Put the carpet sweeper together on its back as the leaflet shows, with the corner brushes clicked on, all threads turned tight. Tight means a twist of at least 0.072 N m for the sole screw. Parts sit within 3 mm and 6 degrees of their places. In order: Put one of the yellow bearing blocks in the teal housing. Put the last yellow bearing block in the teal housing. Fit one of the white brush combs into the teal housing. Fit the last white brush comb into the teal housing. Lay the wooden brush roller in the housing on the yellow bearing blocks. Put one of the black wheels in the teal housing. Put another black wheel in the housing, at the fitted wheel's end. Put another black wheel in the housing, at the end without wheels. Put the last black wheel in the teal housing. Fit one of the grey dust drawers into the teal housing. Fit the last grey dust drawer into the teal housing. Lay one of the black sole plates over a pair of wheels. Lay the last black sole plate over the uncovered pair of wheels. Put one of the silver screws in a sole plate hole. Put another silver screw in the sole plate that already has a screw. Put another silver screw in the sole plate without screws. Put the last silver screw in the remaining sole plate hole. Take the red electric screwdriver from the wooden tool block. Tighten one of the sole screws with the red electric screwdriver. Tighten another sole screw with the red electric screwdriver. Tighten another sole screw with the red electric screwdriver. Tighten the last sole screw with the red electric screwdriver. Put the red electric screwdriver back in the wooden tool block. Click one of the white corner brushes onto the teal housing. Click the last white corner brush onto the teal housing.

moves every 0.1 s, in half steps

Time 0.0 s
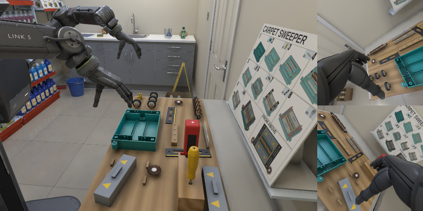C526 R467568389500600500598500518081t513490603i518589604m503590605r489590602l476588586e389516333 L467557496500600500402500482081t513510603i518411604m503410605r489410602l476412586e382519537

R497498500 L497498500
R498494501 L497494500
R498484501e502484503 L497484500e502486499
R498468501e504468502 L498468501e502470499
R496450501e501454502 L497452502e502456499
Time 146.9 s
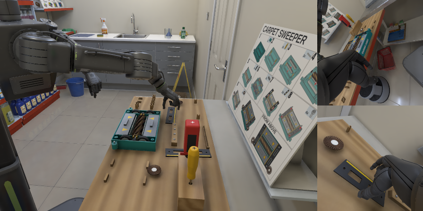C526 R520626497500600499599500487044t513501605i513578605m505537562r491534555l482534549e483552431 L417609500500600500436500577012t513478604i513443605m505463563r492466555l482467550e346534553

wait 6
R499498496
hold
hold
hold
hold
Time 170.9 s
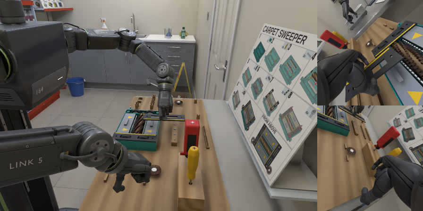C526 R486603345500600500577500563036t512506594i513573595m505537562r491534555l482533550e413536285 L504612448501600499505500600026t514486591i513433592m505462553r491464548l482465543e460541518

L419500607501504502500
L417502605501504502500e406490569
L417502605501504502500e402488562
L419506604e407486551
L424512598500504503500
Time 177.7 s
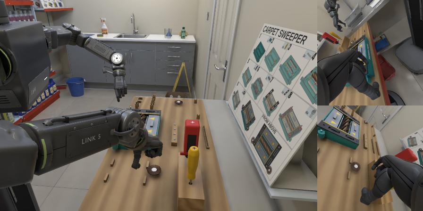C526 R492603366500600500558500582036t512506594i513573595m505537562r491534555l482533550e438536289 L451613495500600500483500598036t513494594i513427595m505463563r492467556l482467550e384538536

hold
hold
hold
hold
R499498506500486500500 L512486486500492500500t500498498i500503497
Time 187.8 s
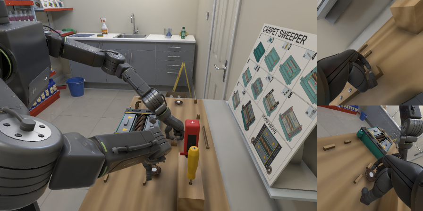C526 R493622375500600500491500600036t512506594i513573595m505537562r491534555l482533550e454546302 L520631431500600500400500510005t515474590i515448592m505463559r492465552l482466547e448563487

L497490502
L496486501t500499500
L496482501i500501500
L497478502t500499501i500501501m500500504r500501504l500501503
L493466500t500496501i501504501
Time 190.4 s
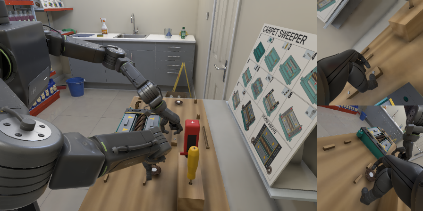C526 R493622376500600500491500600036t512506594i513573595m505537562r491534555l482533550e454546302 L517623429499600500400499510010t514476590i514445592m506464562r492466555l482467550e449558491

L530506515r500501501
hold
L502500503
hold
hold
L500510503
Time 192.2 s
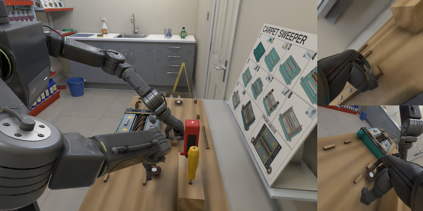C526 R493622376500600500491500600036t512506594i513573595m505537562r491534555l482533550e454546302 L520631431500600500400500510009t514476590i514445592m506464562r492467556l482467550e448562487

Li501505500
Li501505500
Lt500503500i500502499
Lt500502499m500500499r500500498l500500499
Lm500500498l500500498
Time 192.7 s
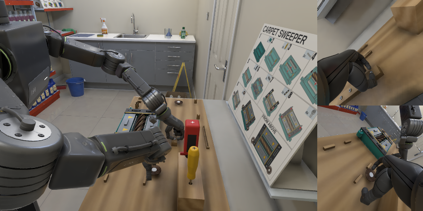C526 R493622376500600500491500600036t512506594i513573595m505537562r491534555l482533550e454546302 L521631431500600500400500510005t514474590i515449592m506464562r492467556l482467550e448562487

Lr500500498
Lm500500498r500499498l500500498
hold
hold
hold
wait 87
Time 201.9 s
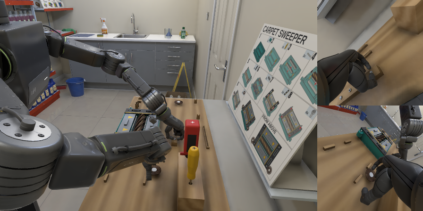C526 R493622376500600500491500600036t512506594i513573595m505537562r491534555l482533550e454546302 L521631431500600500400500510006t514474590i515449592m506464559r492466553l482467547e448562487

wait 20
L497496500
L497494500
Lt500499500i500502499
hold
L497500502i500502500
Lt500496501i500504501m500500503r500501503l500500503
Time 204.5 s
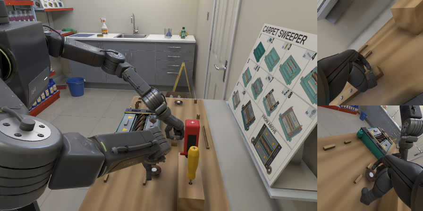C526 R493622376500600500491500600036t512506594i513573595m505537562r491534555l482533550e454546302 L520631431500600500400500510004t514473590i515451591m506464559r492466553l482467547e449562487

hold
L498500501t500496500i500504500
Lt500501500
Lt500499499r500499499l501500499
Li500501499m500500498r500499498l501500498
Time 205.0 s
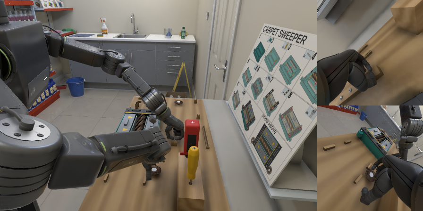C526 R493622376500600500491500600036t512506594i513573595m505537562r491534555l482533550e454546302 L520631431500600500400500510000t514472590i516454592m506464562r492466555l482467550e449562487

Lt500497499i500501499
Lr500500498l500500498
Lm500500499
hold
Lt501498499m500500499
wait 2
L498496501
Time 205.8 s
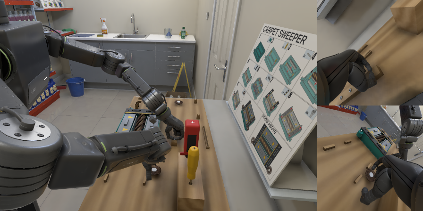C526 R493622376500600500491500600036t512506594i513573595m505537562r491534555l482533550e454546302 L520631431500600500400500510000t514472590i516454591m506464559r492466553l482467547e449562487

L497492502
L498488501
L498484501
L497480500
L496474501
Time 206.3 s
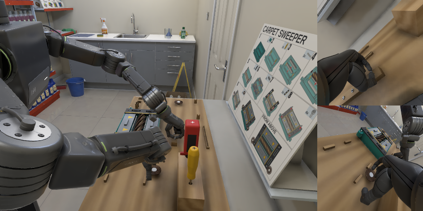C526 R493622376500600500491500600036t512506594i513573595m505537562r491534555l482533550e454546302 L521629431500600500400500510000t515471590i516454592m506464559r492466553l482467547e449561487

L489458498e505474511
L478438493
L450426484
L422426472
L399444464e492482527
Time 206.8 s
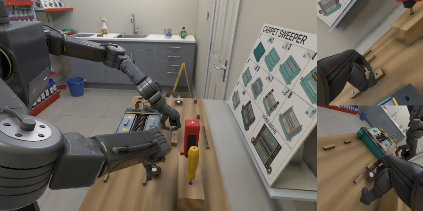C526 R493622376500600500491500600036t512506594i513573595m505537562r491534555l482533550e454546302 L513616428501600500400501510000t515471590i516454592m506464559r492466553l482467547e448555493

L392468461e493494517
L415508470500500503500e493512505
L446534479e494526495
L474536491e497522492
L489520498
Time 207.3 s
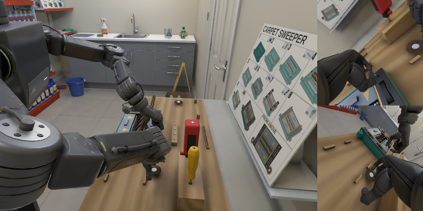C526 R493622375500600500491500600036t512506594i513573595m505537562r491534555l482533550e454546302 L497617422500600500400500510000t515471590i516454592m506464559r492466553l482467547e447557494

hold
L496500501
hold
hold
L500498500
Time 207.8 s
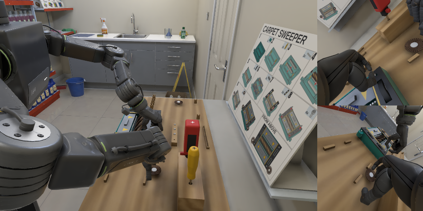C526 R493622376500600500491500600036t512506594i513573595m505537562r491534555l482533550e454546302 L497618422500600500400500510000t515471590i516454592m506464559r492466553l482467547e447558494

L502500499
L500504500
L498508501
L498510501
L498508501
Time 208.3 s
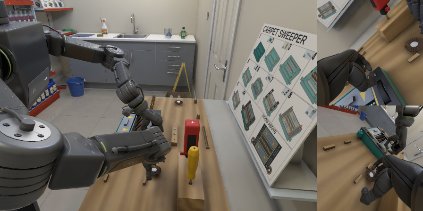C526 R493622376500600500491500600036t512506594i513573595m505537562r491534555l482533550e454546302 L497619422500600500400500510000t515471590i516454592m506464559r492466553l482467547e447558494

L498506501
hold
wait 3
L497500502
L497502502
L497504502
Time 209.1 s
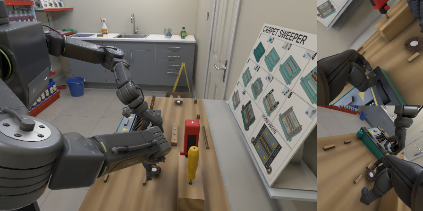C526 R493622376500600500491500600036t512506594i513573595m505537562r491534555l482533550e454546302 L497620422500600500400500510000t515471590i516454592m506464559r492466553l482467547e447559494

L498504501
L498504501
L498504501
hold
hold
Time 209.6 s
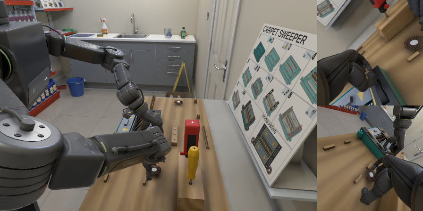C526 R493622376500600500491500600036t512506594i513573595m505537562r491534555l482533550e454546302 L498621422500600500400500510000t515471590i516454592m506464559r492466553l482467547e446560494

hold
R481492491500506500500
R462482481500512500500e475478471 Lt500499500i500501500
R432470467500520500500 Lt500501500i500499500
R414462458500526500500 Lt500502500i500498500
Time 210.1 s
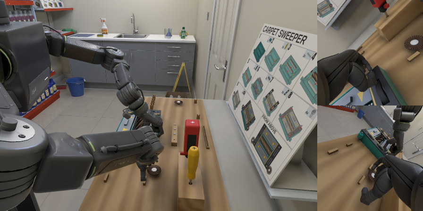C526 R488619372500600500497500600036t512506594i513573595m505537562r491534555l482533550e449543297 L498621422500600500400500510000t515471590i516454592m506464559r492466553l482467547e446560494

R405460452500528500500 Lt500503500i500497500
R410462456501528502500 L496494501t500507501i499491500m500500501r500500501l500500501
R429470465501522502500 L498476501t500506501i499491500m500500502r500500502
R451480479501514502500 L503456505500504500500t500503500m500500503
R473488490 L521450519500528500500r499500502l500500502
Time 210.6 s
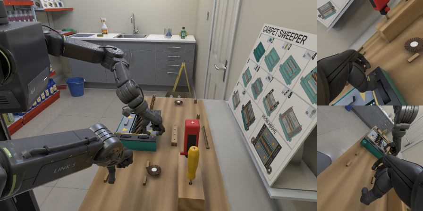C526 R470612364501600501516499599036t512506594i513573595m505537562r491534555l482533550e430539285 L498618422500600500401500510011t515478591i515444592m506464561r492466554l482467548e447558494

R488494496498502501500 L540460536500554500500e493446539
R496498501 L556482551501578502500
L563498558498588501500
L565506557497588500500
L566506556498584497500
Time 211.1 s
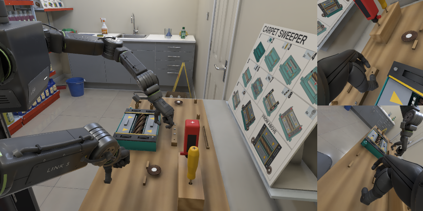C526 R469611363500600500517500599036t512506594i513573595m505537562r491534555l482533550e428538284 L509615431498600501420497560011t515477590i515443592m506464562r491466555l482467550e446548501

L563514551498578497500
L558528547498572497500
L539540534496556498500
L517542517
L502532506
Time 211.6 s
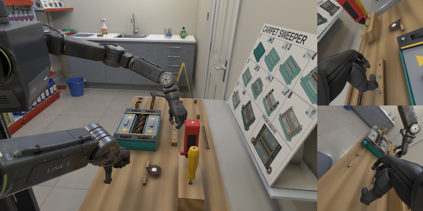C526 R469612363500600500517500599036t512506594i513573595m505537562r491534555l482533550e428538284 L520621440499600500457500590011t515477590i515443592m506464562r491466555l482467550e448556492

L497518502500504497500
hold
hold
hold
L500510500t500499500i500501500
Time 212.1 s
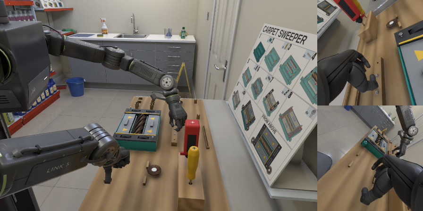C526 R469612363500600500517500599036t512506594i513573595m505537562r491534555l482533550e428538284 L521623440500600500459500591011t515477590i515443592m506464562r491466555l482467550e448558491

L500522500500498500500t500498499i500502499m499500499r500500499l500500499
L500532500t499500500i500501500m499500500r501500500l501500500
L498534501t500500501
L498528501t500500501m500500501r500500501l500500501
L497520502
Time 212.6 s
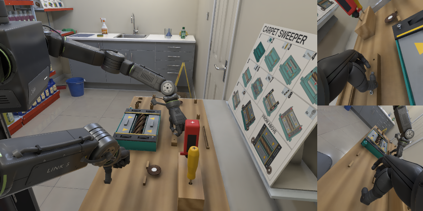C526 R469612363500600500517500599036t512506594i513573595m505537562r491534555l482533550e428538284 L521630440500600500458500591010t514477591i515444592m505464562r492466555l482467550e448562488

hold
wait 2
Lt500497500i500503500
L498500501t500495500i500505500
hold
Li501505500
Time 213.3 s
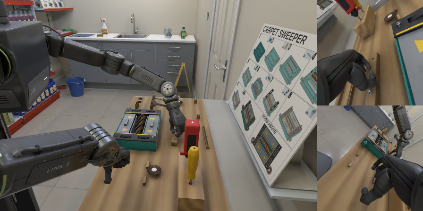C526 R469612363500600500517500599036t512506594i513573595m505537562r491534555l482533550e428538284 L521631440500600500458500591004t515473591i515448592m505464562r492466556l482467550e448563487

Li501505500
Lt500501500i501505500
Lt500504500i500505500
L496498501i500505500
Lt500498499i500501499r500500499
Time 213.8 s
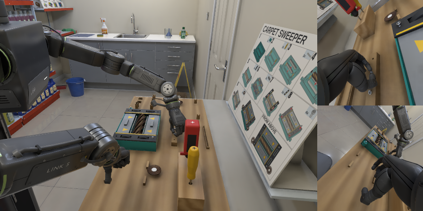C526 R469612363500600500517500599036t512506594i513573595m505537562r491534555l482533550e428538284 L521631440500600500458500591003t514475591i516455592m505464562r492466556l482467550e448563487

Lt500496499i500500499m500500498r500500498l501500498
Lt500495499i500500499
Lt500497499m500500498r500500498
Lm500500498r500500498l500500498
hold
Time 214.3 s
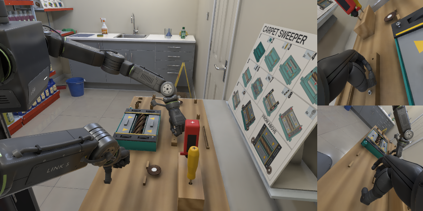C526 R469612363500600500517500599036t512506594i513573595m505537562r491534555l482533550e428538284 L521631440500600500458500591000t514472590i516454591m505464560r492466553l482467548e448562487

hold
L498496501
L498492501
L498488501
L497484502
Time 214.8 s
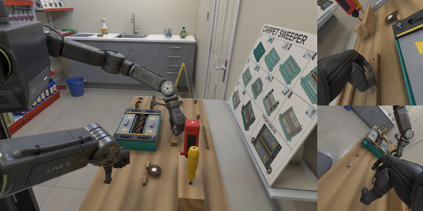C526 R469612363500600500517500599036t512506594i513573595m505537562r491534555l482533550e428538284 L521630440500600500458500591000t514472590i516455591m505464559r492466552l482467547e448562488

L497480502
L494474502
L486460500e498474526
L471444494e493462542
L439438487e483450563
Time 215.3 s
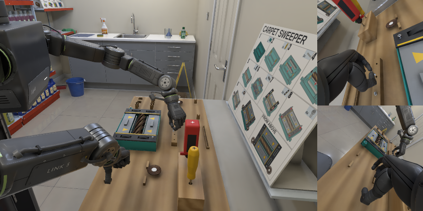C526 R469612363500600500517500599036t512506594i513573595m505537562r491534555l482533550e428538284 L518622439500600501458500591000t514472590i516455591m505464559r492466552l482467547e448557493

L406442478
L380454472
L370466469
L366474467e463464555
L366478467
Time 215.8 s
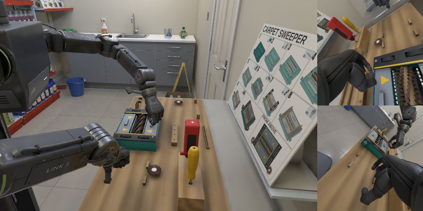C526 R469611363500600500517500599036t512506594i513573595m505537562r491534555l482533550e428538284 L493613433501600501458500591000t514472590i516455591m505464559r492466552l482467547e440547509

L365478465
L366482467
L368494466i500502499
L376512470
L405532477
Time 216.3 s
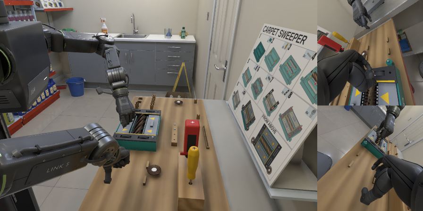C526 R469611363500600500517500599036t512506594i513573595m505537562r491534555l482533550e428538284 L465612426501600500458500591000t514471590i516455591m505464559r492466552l482467547e433547516

L441546486
L471538494
hold
hold
hold
hold
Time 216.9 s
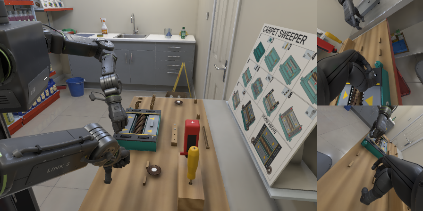C526 R469611363500600500517500599036t512506594i513573595m505537562r491534555l482533550e428538284 L460618425500600500458500591000t514471590i516455591m505464559r492466552l482467547e431553516

L499500498
hold
L500504500
L500508500
L498510501
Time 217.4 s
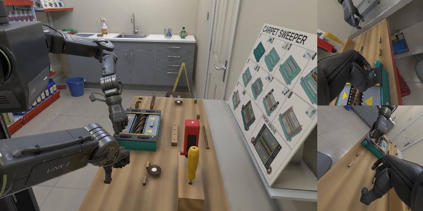C526 R469612363500600500517500599036t512506594i513573595m505537562r491534555l482533550e428538284 L460619425500600500458500591000t514472590i516455591m505464559r492466552l482467547e431554515

L498508501
hold
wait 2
L496500501
L496502501
L497504500
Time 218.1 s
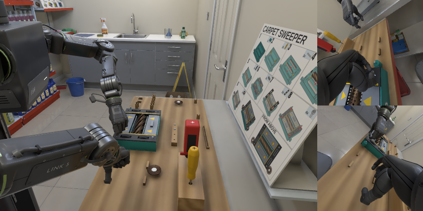C526 R469612363500600500517500599036t512506594i513573595m505537562r491534555l482533550e428538284 L460620425500600500458500591000t514472590i516455591m505464559r492466552l482467547e431555515

L497506500
L497506500
L498506501
L498504501
hold
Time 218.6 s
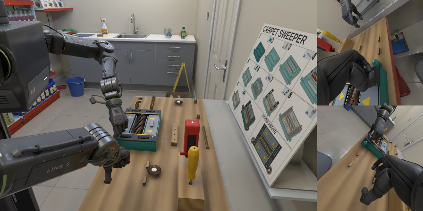C526 R469612363500600500517500599036t512506594i513573595m505537562r491534555l482533550e428538284 L460621425500600500458500591000t514472590i516455591m505464559r492466552l482467547e431555515

hold
hold
R503504518 Lt500499500
R508510539 Lt500499500i500501500
R517518566 Lt500501500i500499500
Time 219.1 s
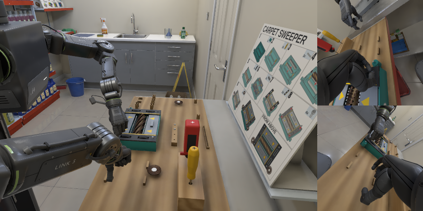C526 R470613367500600500517500599036t512506594i513573595m505537562r491534555l482533550e431539286 L460621424500600500458500591000t514472590i516455591m505464559r492466552l482467547e431556515

R522522587 Lt500502500i500498500
R526528602 Lt500503500i500497500
R526528609e599522577 Lt500507500i499490500m500500501r500500501l500500501
R525528605 Lt500506501m500500502r500500502e504492499
R521524593 L496496501t500503500i499493500
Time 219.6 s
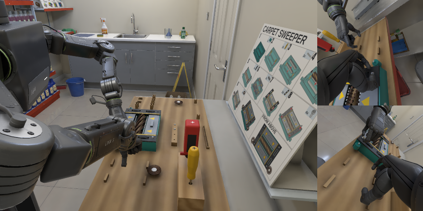C526 R477619389499600499517501599036t512506594i513573595m505537562r491534555l482533550e452543300 L460621425500600500458500591011t514478591i515446591m505464560r492466554l482467548e431555515

R516518572 L497478500m500500502r500500502l500500501
R510512549 L500456500l500500501
R503506525 L512430506m500500501l500500501
L529418514l501500501
L560438526
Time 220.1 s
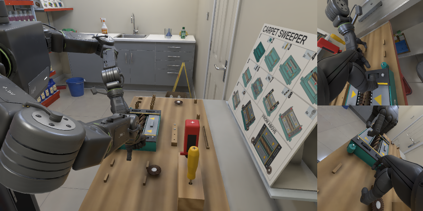C526 R479622397500600500517500599036t512506594i513573595m505537562r491534555l482533550e459547309 L463609426500600500458500591011t514478590i515444591m505464562r492466555l482467549e432548516

L590472537
L608502546
L613514550
R498498501 L613518550
L613518550
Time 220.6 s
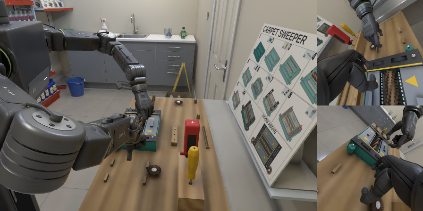C526 R479621397500600500517500599036t512506594i513573595m505537562r491534555l482533550e459547308 L488610436499600500458500591011t514478590i515444591m505464562r492466555l482467550e435544514

L613520550e529518468
L613520550
L613520550500500497500
L611522549
L596534542
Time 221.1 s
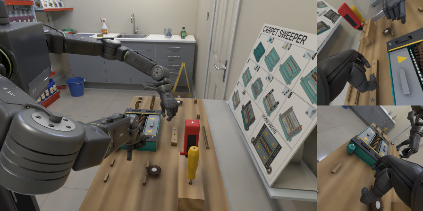C526 R479621397500600500517500599036t512506594i513573595m505537562r491534555l482533550e459547308 L513615447499600500458500591011t514478590i515444591m505464562r492466555l482467550e442550505

L575544533
L544546520
L519540509
L502526503
hold
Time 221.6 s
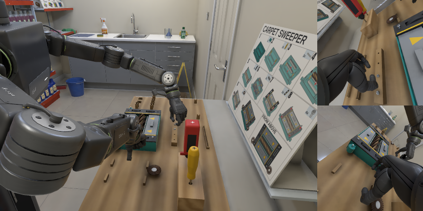C526 R479621397500600500517500599036t512506594i513573595m505537562r491534555l482533550e459547308 L522623450500600500458500591011t514478590i515444591m505464562r492466555l482467550e447557495

hold
hold
L497500500
hold
L496500498
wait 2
L497498500
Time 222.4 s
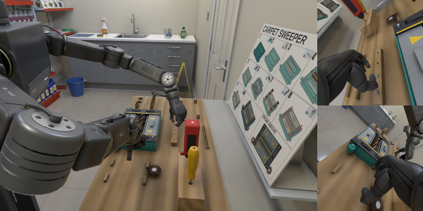C526 R479621397500600500517500599036t512506594i513573595m505537562r491534555l482533550e459547308 L522623450500600500458500591011t514478590i515444591m505464562r492466555l482467550e447558495

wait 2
L498510501t500498500i500501500
L498522501500502500500i500502499m500500499r500500499l500500499
L498532501t500499500i500501500m500500501r500499500l500500501
L496532501r500500501e508514477
L496526501500500500500r500500501l500500501
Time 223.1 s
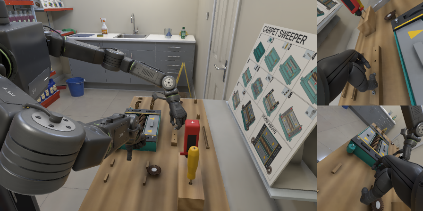C526 R479621397500600500517500599036t512506594i513573595m505537562r491534555l482533550e459547308 L522628450500600500459500591009t514476590i515445591m505464562r492466555l482467550e447560492

L497518500
hold
hold
L496500501
hold
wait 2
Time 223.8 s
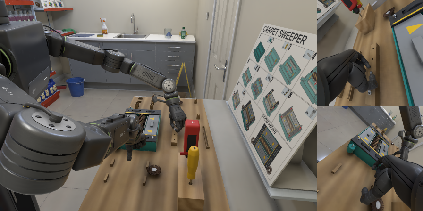C526 R479621397500600500517500599036t512506594i513573595m505537562r491534555l482533550e459547308 L522631450500600500459500591009t514476590i515445591m505464563r492466556l482467550e447561490

hold
hold
L498496501
hold
hold
L496498501
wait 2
Lt500495500i500505500
